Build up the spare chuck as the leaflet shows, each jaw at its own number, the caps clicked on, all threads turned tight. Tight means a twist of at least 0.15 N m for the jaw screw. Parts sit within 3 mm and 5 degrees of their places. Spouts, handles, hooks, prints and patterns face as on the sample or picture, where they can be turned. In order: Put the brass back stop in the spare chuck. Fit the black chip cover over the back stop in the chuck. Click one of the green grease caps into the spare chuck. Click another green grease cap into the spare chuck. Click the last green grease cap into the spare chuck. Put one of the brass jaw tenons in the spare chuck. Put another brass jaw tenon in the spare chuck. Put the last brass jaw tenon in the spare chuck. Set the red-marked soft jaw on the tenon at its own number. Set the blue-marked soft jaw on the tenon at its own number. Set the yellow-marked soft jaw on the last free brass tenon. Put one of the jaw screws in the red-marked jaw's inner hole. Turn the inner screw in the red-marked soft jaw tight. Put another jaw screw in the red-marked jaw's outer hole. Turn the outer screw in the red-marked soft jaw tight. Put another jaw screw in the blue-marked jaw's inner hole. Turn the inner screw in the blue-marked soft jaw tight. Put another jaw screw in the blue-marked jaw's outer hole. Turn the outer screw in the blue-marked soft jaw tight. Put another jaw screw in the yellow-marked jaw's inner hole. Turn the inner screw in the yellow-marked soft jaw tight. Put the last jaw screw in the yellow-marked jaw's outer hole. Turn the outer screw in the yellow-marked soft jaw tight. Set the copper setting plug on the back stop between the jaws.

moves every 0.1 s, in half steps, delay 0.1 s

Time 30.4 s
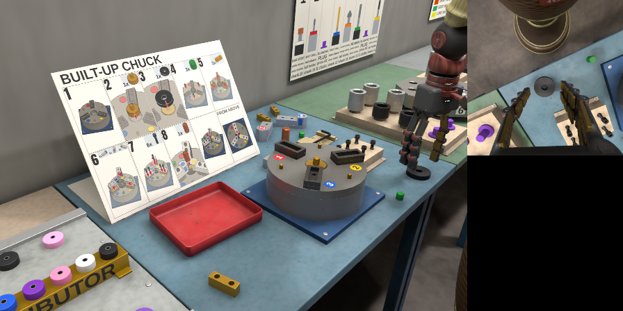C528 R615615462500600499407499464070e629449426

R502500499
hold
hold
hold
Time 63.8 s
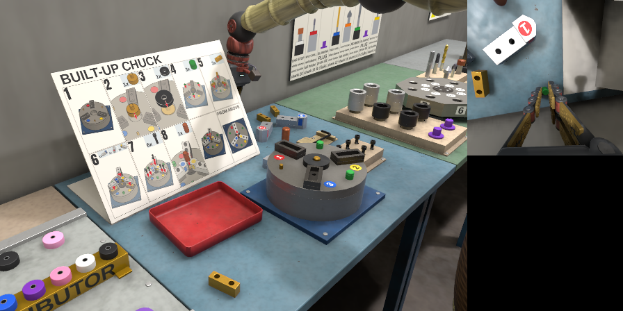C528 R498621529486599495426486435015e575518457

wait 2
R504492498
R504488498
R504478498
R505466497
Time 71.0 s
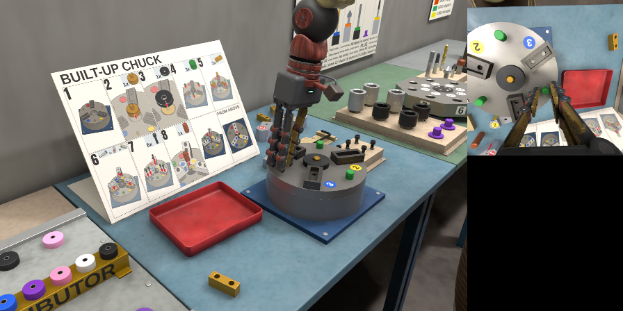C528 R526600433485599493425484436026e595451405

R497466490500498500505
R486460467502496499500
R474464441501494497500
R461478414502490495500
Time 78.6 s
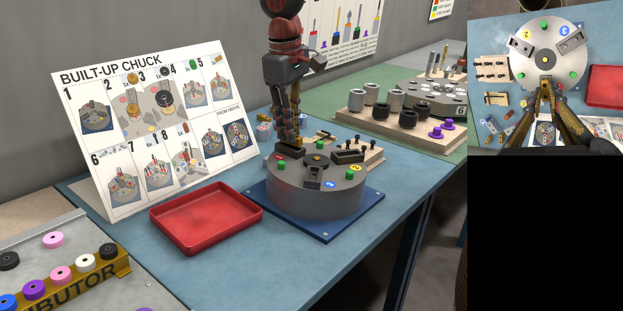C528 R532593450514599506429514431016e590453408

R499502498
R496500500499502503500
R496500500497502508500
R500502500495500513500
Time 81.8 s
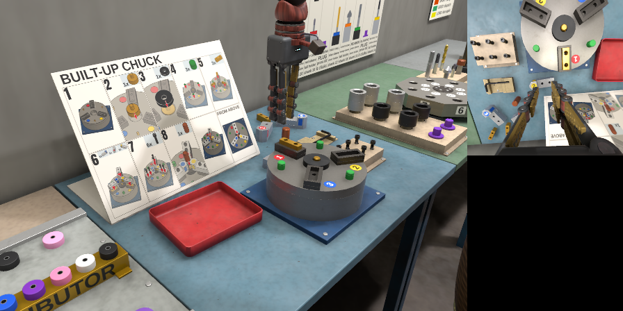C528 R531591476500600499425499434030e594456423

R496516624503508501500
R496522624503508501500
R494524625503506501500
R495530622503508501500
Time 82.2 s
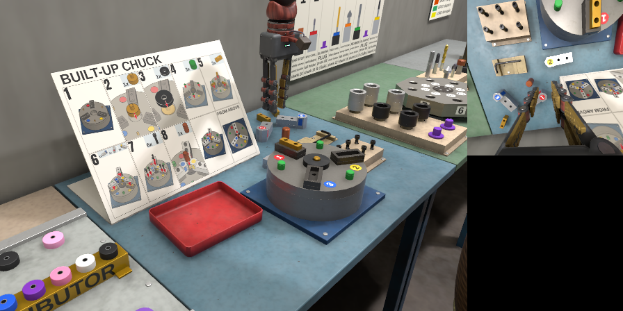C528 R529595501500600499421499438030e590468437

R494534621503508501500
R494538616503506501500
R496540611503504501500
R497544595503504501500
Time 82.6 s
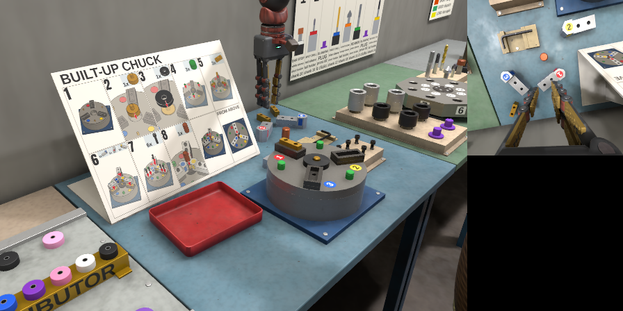C528 R527602526500600499418500442030e587486452

R496544575503504501500
R498538547
R500530527504502503500
R500518509
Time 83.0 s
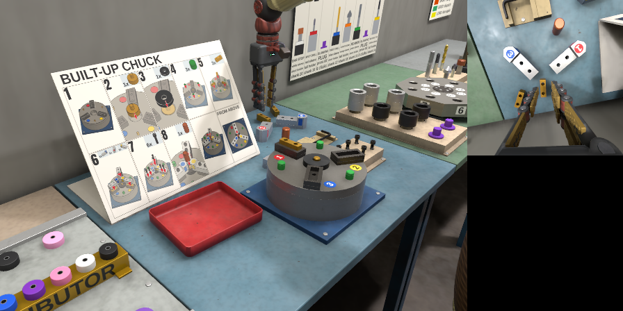C528 R526611542501600499417500444030e585506462

R500508500
R501502497
R502498499500500500500
R504498498
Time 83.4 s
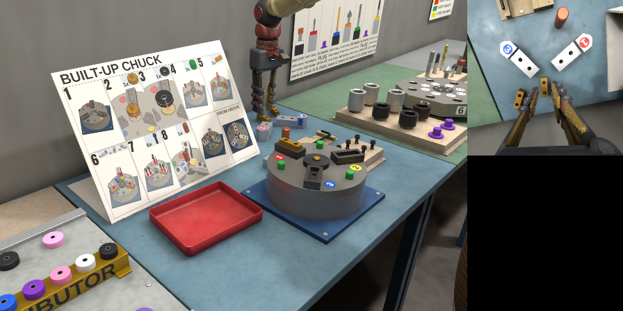C528 R526614543500600500417500445030e585509463

hold
hold
hold
hold
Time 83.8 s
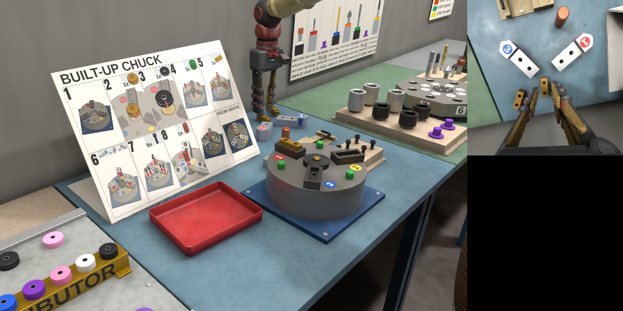C528 R526614544500600500417500445030e585509463

hold
hold
hold
R503494496
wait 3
R505500497
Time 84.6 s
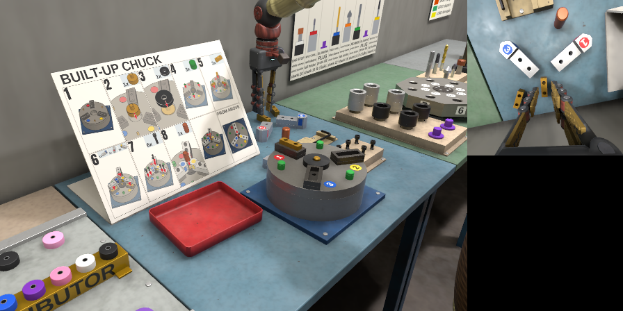C528 R526614543500600500417500445030e585509463

R506506499
R506516499
R504524500
R503520501
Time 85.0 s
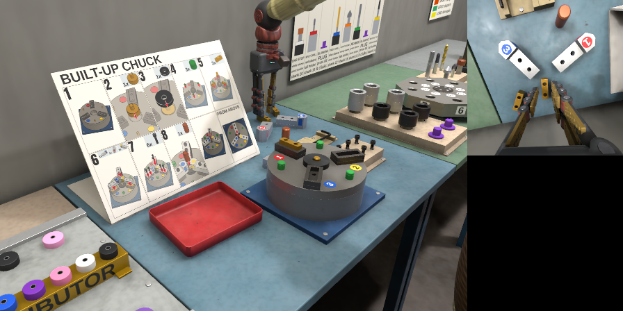C528 R526617543500600500417500445030e585510463

R504512498
R504502498
hold
hold
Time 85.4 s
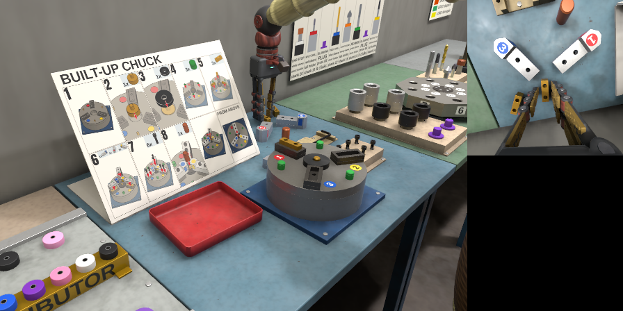C528 R526620544500600500417500445030e585512464

R503496496500498500479
hold
hold
R504496498
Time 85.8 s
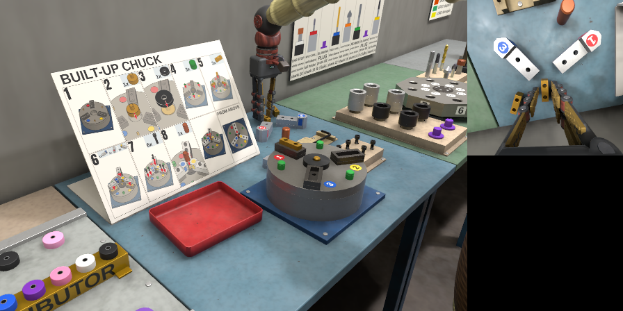C528 R526620544500600500417500444030e585513464

hold
hold
hold
hold
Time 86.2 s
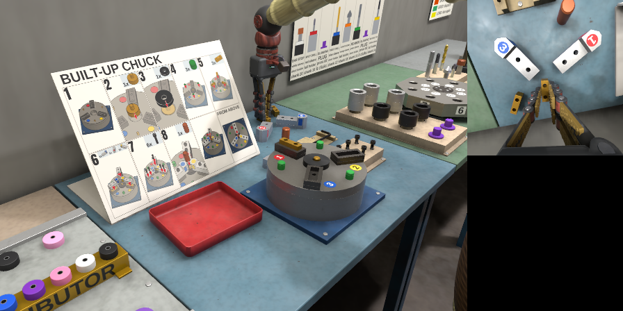C528 R526620544500600500417500444016e585513464

hold
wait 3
R504492498
R504488498
R505474496
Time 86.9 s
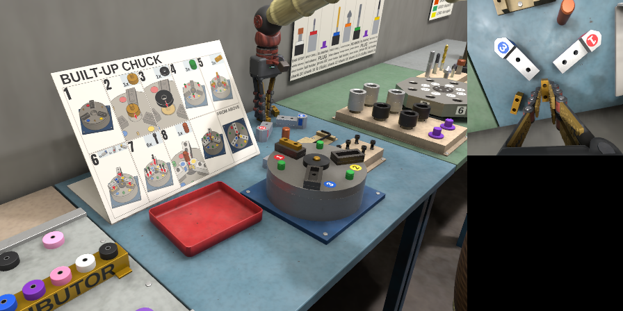C528 R526620544500600500417500444016e585512464

R506458490501496502500
R510436475501490502500
R517422456499482503500
R525420432499476503500
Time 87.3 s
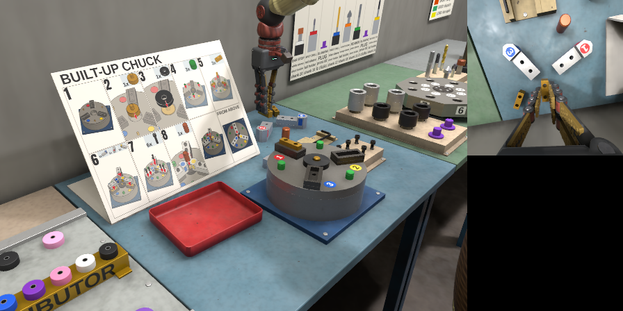C528 R527611541499600500420499440016e586504462

R533428415497470504500
R538438399496466502500
R540446390495460503500
R543454382495458503500
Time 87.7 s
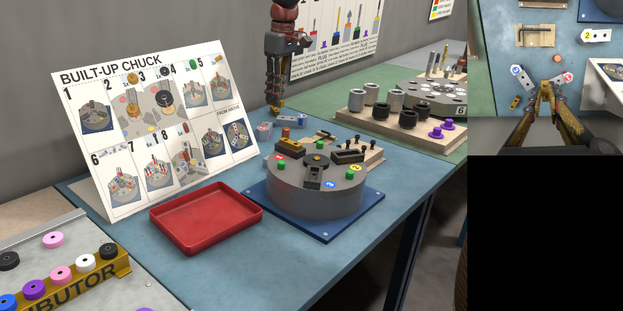C528 R534598523497600499435497424016e592481451

R545462381495456503500
R546468378495454503500
R545474376495452503500
R545478376493452503500
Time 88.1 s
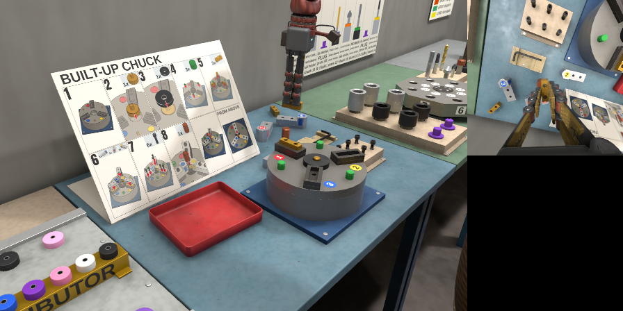C528 R542591499495600496461494408016e599462437

R545480376493454503500
R545484376492454502500
R545488376494456501500
R545494376494458501500
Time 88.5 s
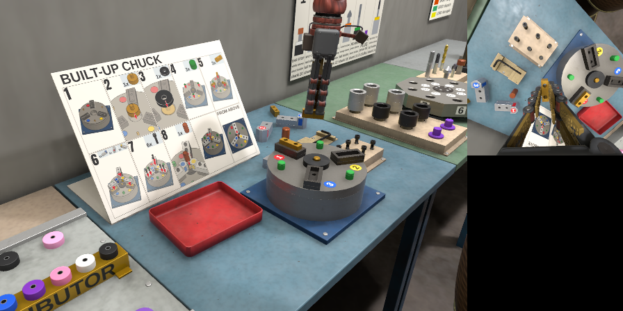C528 R551588474495599491492491401016e607450423

R544498379494462501500
R540502390494468501500
R535506403496474500500
R527510427496482500500
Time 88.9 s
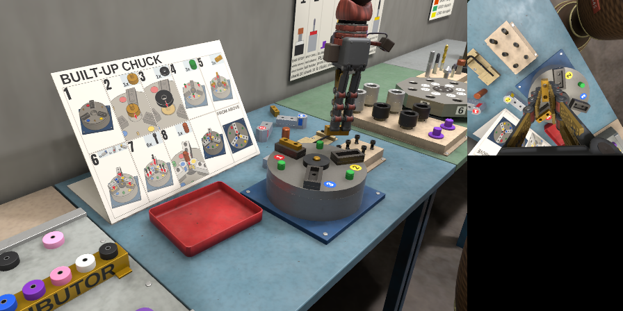C528 R559588451496599487517488402016e613444411

R520512450496490500500
R510510475497496499500
R506508490
hold
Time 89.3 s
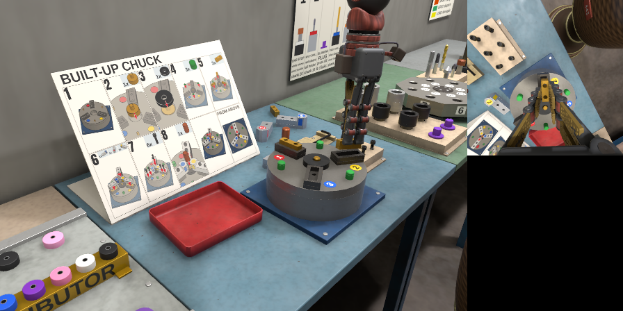C528 R562591442498599486523486404016e614442407

hold
hold
R502496499
hold
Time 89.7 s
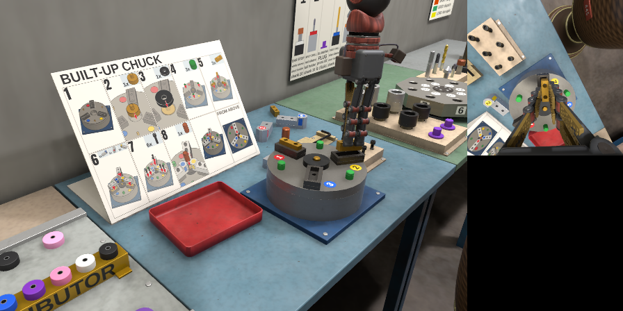C528 R562592442498599485523486404016e614443407

hold
hold
hold
hold
R503496501
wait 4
R502500499
R502504499500498500500
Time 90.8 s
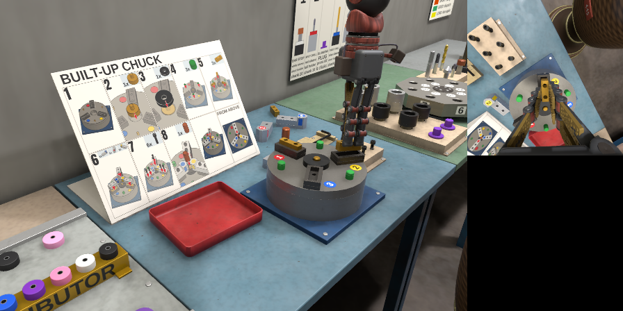C528 R562592442498599485523486404016e613443407

R502508499
R503506501
R506502504
R508498507502500499500
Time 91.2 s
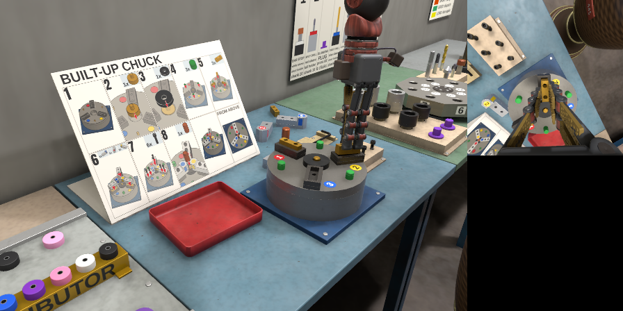C528 R562594443498599485524486404016e612444408

R508500503508500498500
R504502500514500498500
R504506498517500498500
R503508496517500498500
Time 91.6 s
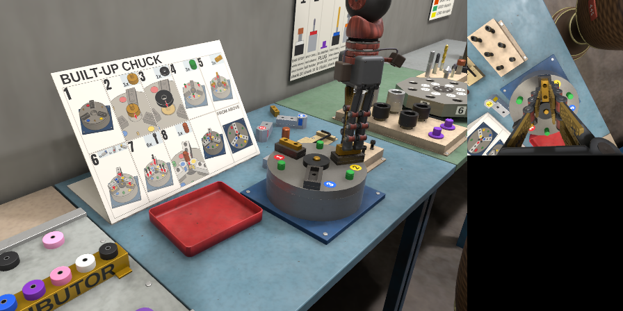C528 R562594442499600491524492403016e613443407

R503512496514500498500
R501514497
R501516497504500500500
R502516499
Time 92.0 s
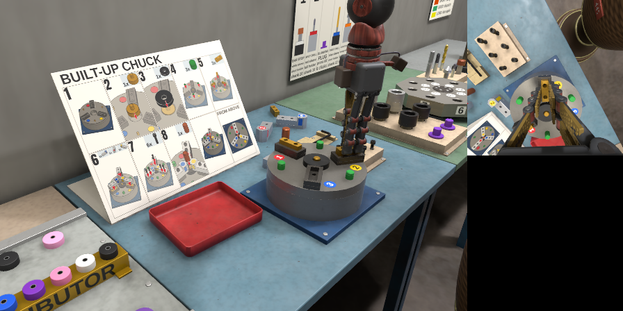C528 R562596442501600499524499403016e612443404

R502512499
hold
hold
R502504499
R502500499500500500510
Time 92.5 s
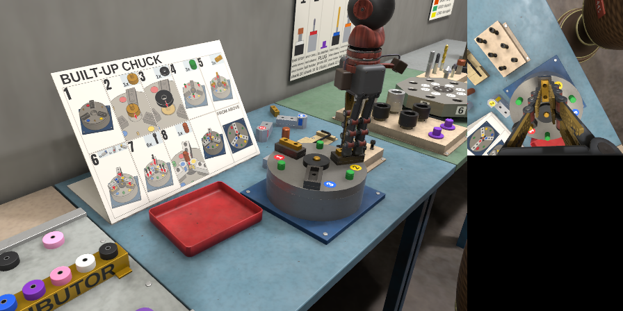C528 R562597442500600500524500403016e611444404

R502498499500500500509
hold
hold
hold
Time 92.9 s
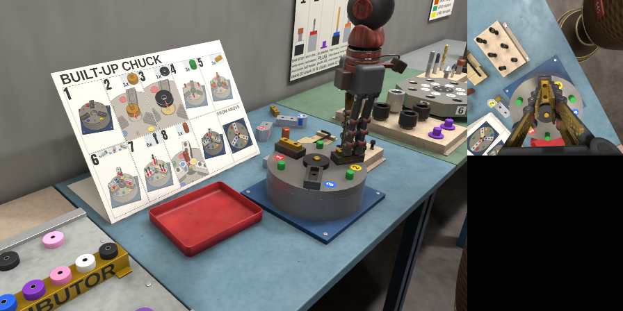C528 R562597442500600499524499403016e612443404

hold
hold
R504492498
R503488501
